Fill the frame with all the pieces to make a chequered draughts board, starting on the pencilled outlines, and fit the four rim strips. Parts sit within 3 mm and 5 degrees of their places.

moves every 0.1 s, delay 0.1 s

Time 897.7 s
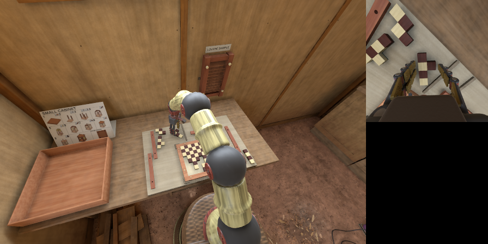C550 R487729417500600500551500586067e514590342

R502505499
R502503499500500500479
hold
hold
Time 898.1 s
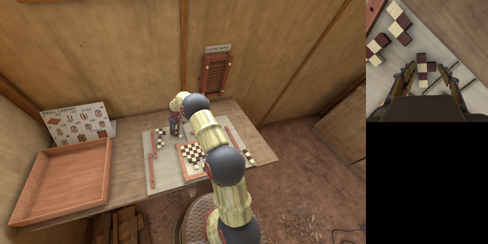C550 R487731417500600500551500586067e514592342

hold
hold
hold
hold
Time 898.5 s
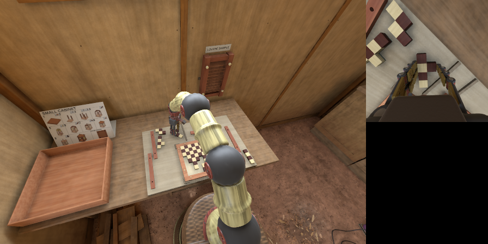C550 R487731417500600500551500586055e514592342

hold
R501498499
R501496499
R501492499
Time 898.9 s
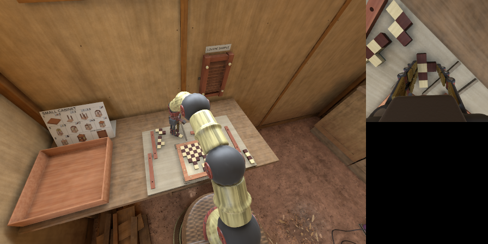C550 R487731417500600500551500586054e514591342

R501484499
R501477497500499500500
R504473492500498500500
R507474485500496500500
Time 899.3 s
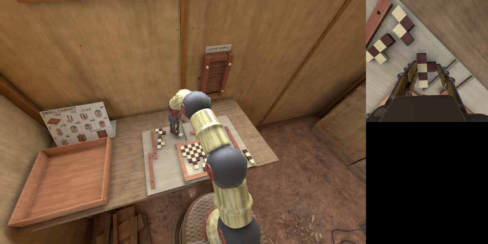C551 R488724416500600500550500587054e515586339

R512481473500493500500
R517489460500489500500
R521496449500486500500
R523497443499484500500
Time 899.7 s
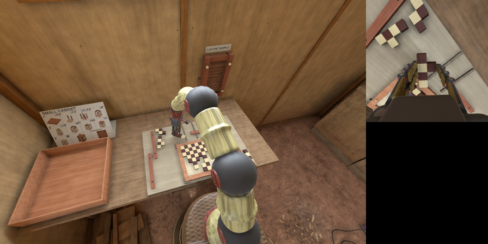C550 R494719401500600501537499593054e519574330

R524498440499483500500
R525499439499483500500
R525499439499484499500
R525499439499484499500
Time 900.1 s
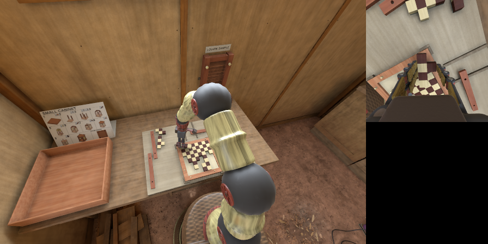C550 R503719377500600501513499599054e523563319

R524499440499483500500
R524499440499483500500
R524499442499484500500
R523500445499485499500
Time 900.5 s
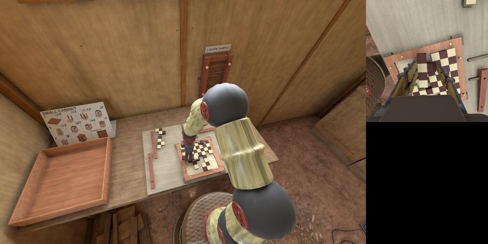C550 R512719353500600501489499599054e528556307

R519503455499487499500
R514506466499490499500
R508508480499494500500
R505508489
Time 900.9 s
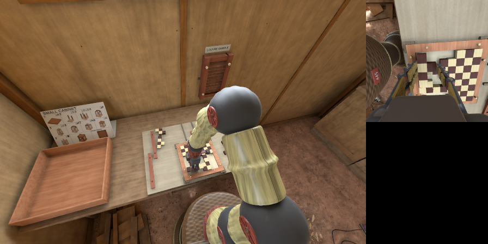C550 R518722339500600501475500597054e529555303

R503505496
hold
R501499499
hold
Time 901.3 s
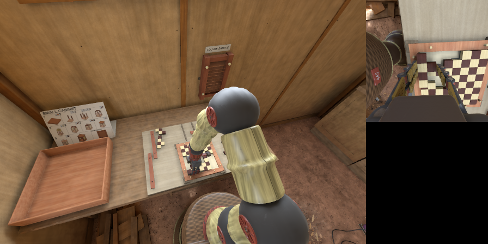C550 R519723337500600500474500597054e530556304

hold
hold
R501500500
R501501499
R501502499
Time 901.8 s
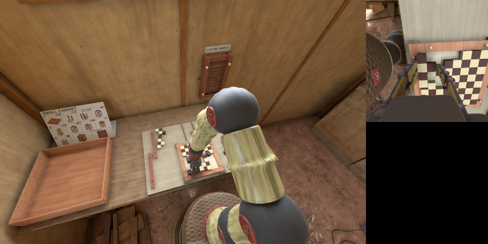C550 R518724338500600500474500597054e529556304

R501503499
R501504500
R501504500
R502504501
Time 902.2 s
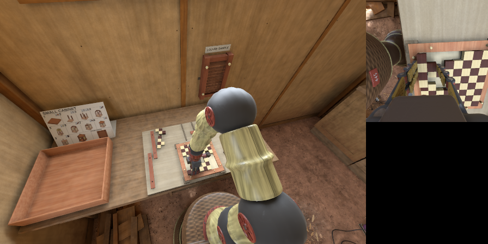C550 R518726338500600500474500597054e529558306

R502504501
R502504500
R501503498
R501503498501500500500
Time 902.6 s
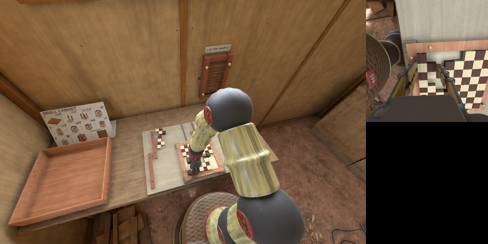C550 R519728338500600500474500597054e528559308

R501502498
R501501499
hold
hold
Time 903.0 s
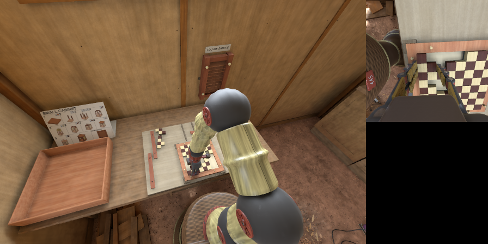C550 R519729338500600500474500597054e528560308

R501499499500500500510
R501499499500500500507
hold
hold
hold
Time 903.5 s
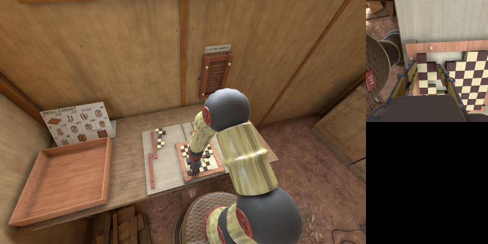C550 R519729338500600500475500597059e528560308

hold
R501497499
R501494499
R500489500
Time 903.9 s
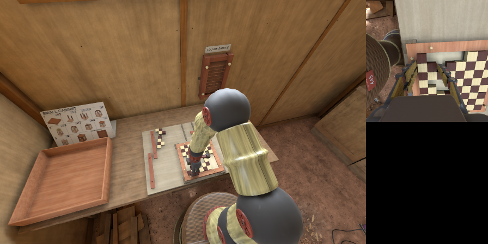C550 R519729337500600500474500597062e528559308

R499482502500502500500
R494481507500506500500
R486485513500512501500
R476492522500519501494
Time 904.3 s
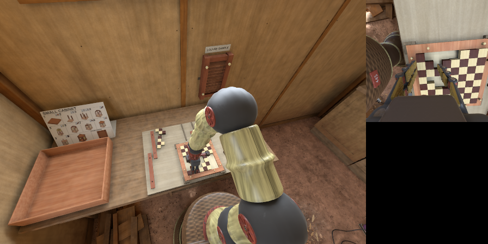C550 R515723341500600501483500599062e528556305

R467496531500526500500
R462498536500531500482
R459498539500534500500
R458498539500535501478
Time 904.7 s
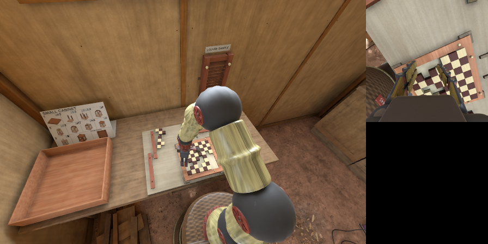C550 R501722355501600500525500597054e520560310

R457498540501536501500
R458498539501536501500
R457498539501535501500
R457498539500535501500
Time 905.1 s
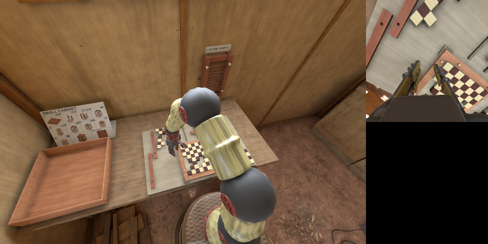C550 R483722371501600500569499573038e511567317

R457498540500536501500
R458498540501535501500
R460499537501534501500
R466501532501530501500
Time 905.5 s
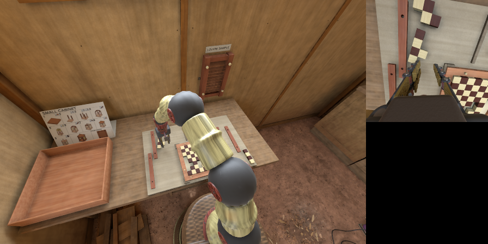C550 R465722387501600500595499531038e503576325

R473503526501524501500
R482505517501516501500
R490505509501509501500
R497504503
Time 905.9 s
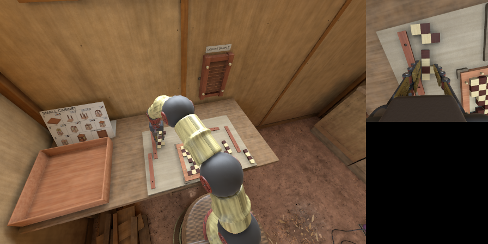C550 R457724395501600500600499505038e498584329

hold
R501499499
hold
hold
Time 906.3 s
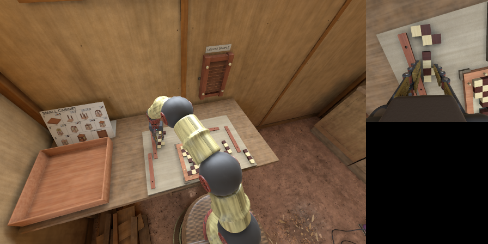C550 R456725396500600500600500505038e498584330

hold
R502501499
R502503499
R501506499
R501506499
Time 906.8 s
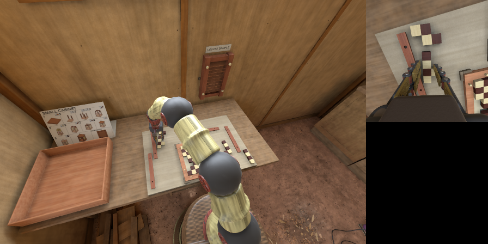C550 R456727396500600500600500505038e498585330

R501507499
R501505499
R501503499
R501502499500500500479
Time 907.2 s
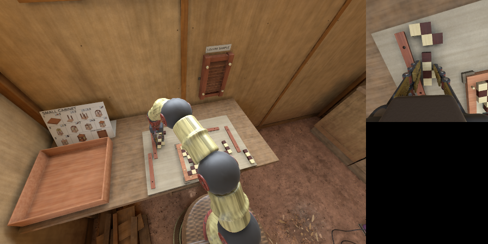C550 R456730396500600500600500505038e497587331

hold
hold
hold
hold
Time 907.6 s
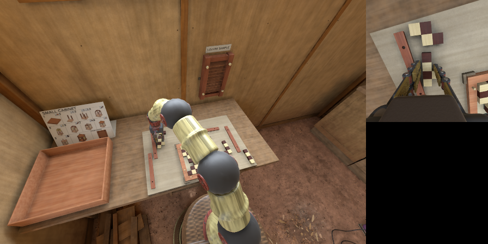C550 R456731396500600500600500505035e497588331

hold
hold
hold
hold
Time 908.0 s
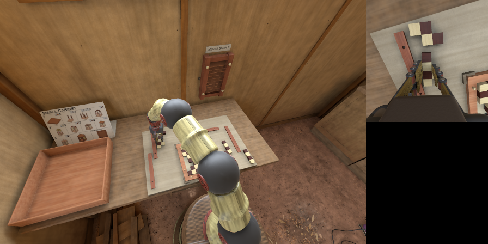C550 R456731396500600500600500505027e497588331

R501495499
R501492499
R502484499
R503478498
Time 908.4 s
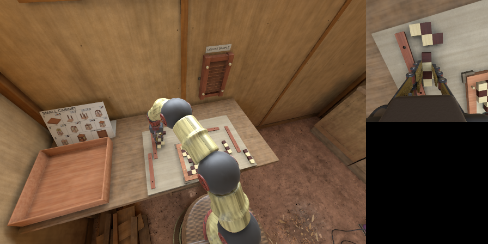C550 R456728396500600500600500505027e498586330

R506473495
R512474490500499500500
R522481482500498500500
R532489474499496500500
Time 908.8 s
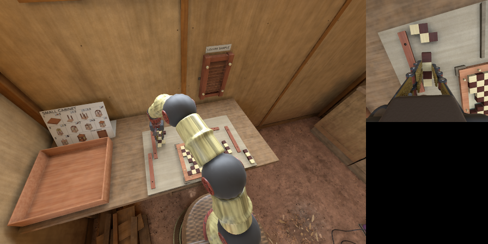C550 R461719392500600501600500506027e502577325

R540495467499495500500
R544497463500495500500
R546498460500495499500
R547499460499495499500
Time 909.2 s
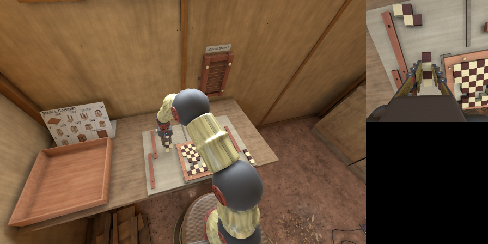C550 R477718378499600501599500513027e510567318

R546498461499495499500
R546499461499495500500
R545499462500495500500
R543501464500495499500
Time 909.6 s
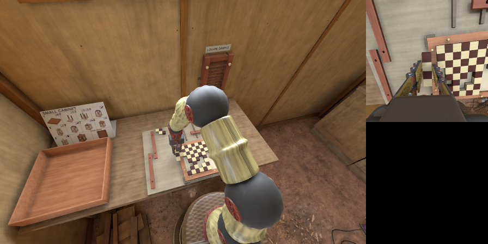C550 R496718362499600501598501521027e520560311

R536503470499496499500
R526506478499497499500
R516508487500498499500
R508507493
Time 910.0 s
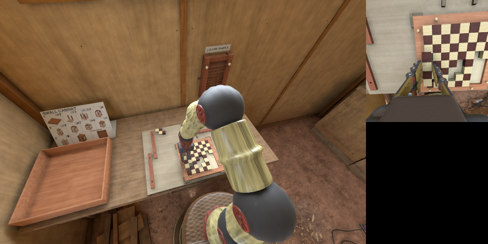C550 R507721353500600500597500525027e524558309

R504504497
R502502498
hold
hold
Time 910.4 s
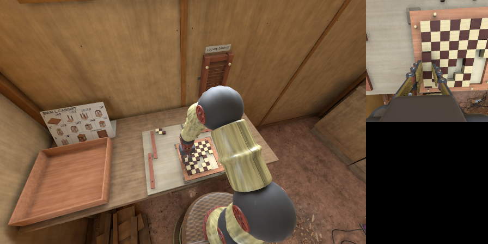C550 R508723352500600501597500525027e524559309

hold
R501499500
R501501499500499500500
R501502499
R501503499
R501503500
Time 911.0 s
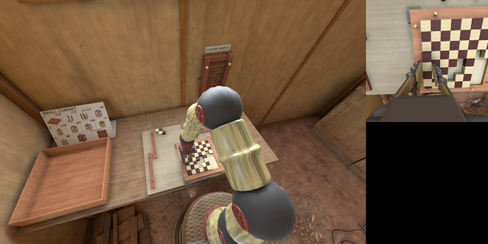C550 R508724352500600500596500526027e524560310

R502504500
R502504500
R502504500
R501503499
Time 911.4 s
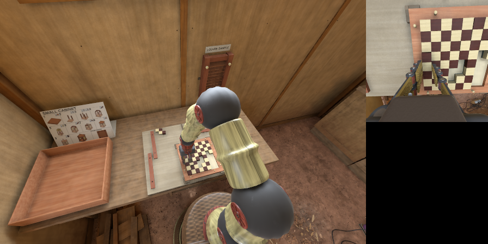C550 R508726352500600500596500526027e523561312

R501501499
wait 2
R501498499500500500510
R501498499500500500507
hold
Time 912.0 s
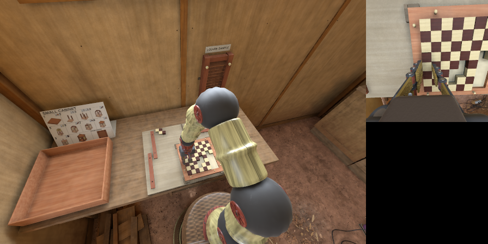C550 R508727352500600500597499526027e523562312

hold
hold
hold
hold
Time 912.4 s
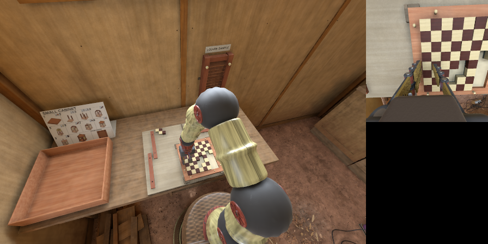C550 R508727352500600500596499526034e523562312

R501497499
R501495499
R500490501500499501500
R498487503500498501500
R493488511500494500500
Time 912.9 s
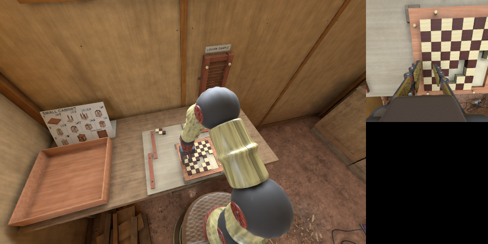C550 R508725353500600500596500527034e524560310

R486492519500488500506
R478496529500482500500
R471498537500477500518
R467498543500474500500
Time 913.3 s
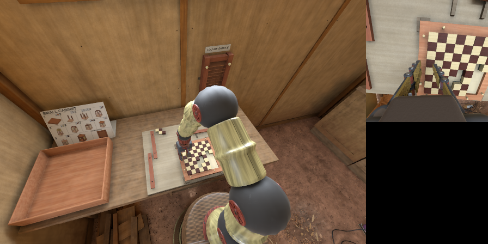C550 R500722362500600500589500545037e520563315

R466498544500472500526
R466498545501472501500
R465497545501472501500
R465497545501472501500
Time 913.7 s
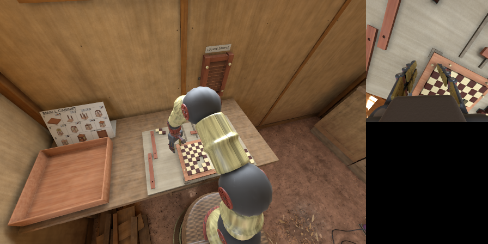C550 R486722380500600500565500576066e513571323

R465498545501472501500
R465499545501472501500
R465498545501472501500
R467498544501472501500
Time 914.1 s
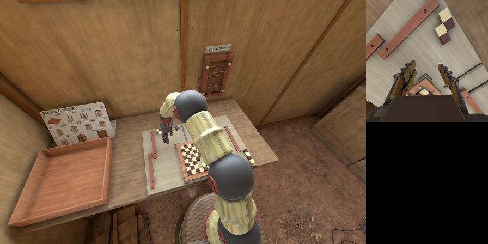C550 R471722399500600500529500596066e505582332

R469499542501474501500
R474501534501478501500
R480503526501483501500
R488504515501490501500
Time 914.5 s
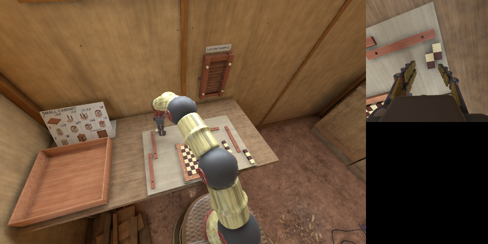C551 R459723415500600499494501600066e500594339

R495504507501495500500
R499503501
R501500500
hold
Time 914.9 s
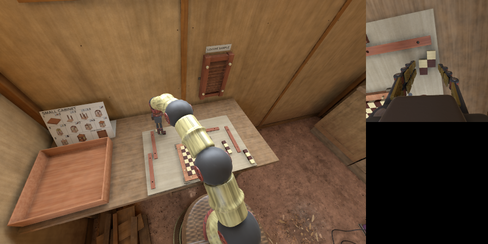C550 R457725418501600500487500599066e499598340

hold
hold
R501501499
R501503499
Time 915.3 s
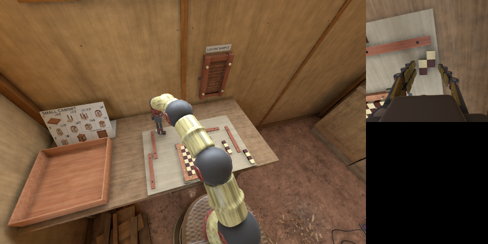C550 R457725419500600500488500599066e499598340

R501505499
R501506499501500501500
R502507498
R502506498
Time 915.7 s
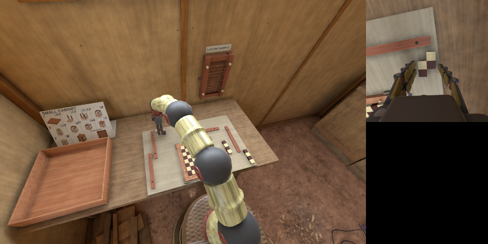C550 R457729419500600501488499599066e499599341

R501504499
R501502499500500500479
hold
R501498499
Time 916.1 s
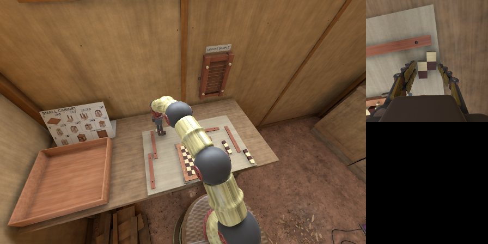C550 R457731418500600500488500599066e499601341

hold
hold
hold
hold
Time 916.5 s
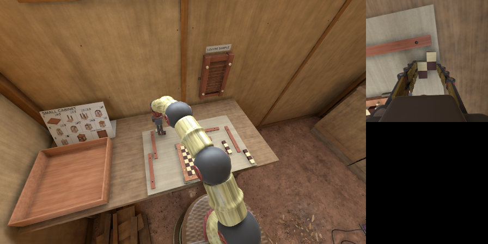C550 R457731419500600500488500599055e499601341

hold
hold
R501496499
R501492499
R502484499
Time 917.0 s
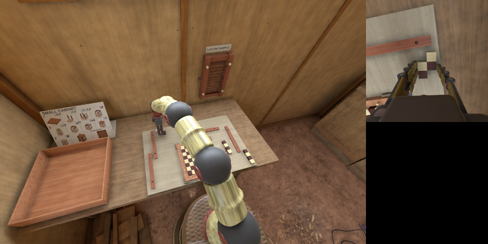C550 R457730419500600500488500599055e499600341

R503477498500501500500
R507473495500503500500
R512474490500505500500
R521481481499510500500
